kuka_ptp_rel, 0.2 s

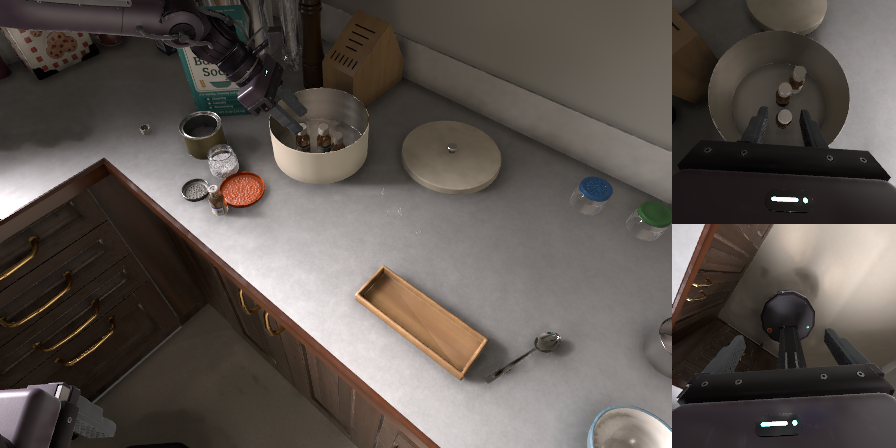R joints 157 13 -112 121 -46 52 -153, 308 15 271, 0 0 -100, 0 -100 0, 110. L joints 34 102 -60 76 -27 31 77, 456 667 87, 62 -11 -77, -17 -99 1, 44. Torso joints 775. Camera 498 -16 645, 3 60 -80, 100 -6 -1

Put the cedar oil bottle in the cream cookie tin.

L: PTP_REL {A1 1.24, A2 4.13, A3 3.08, A4 3.33, A5 -4.13, A6 0.72, A7 0.90}
L: GRIP(83.8)
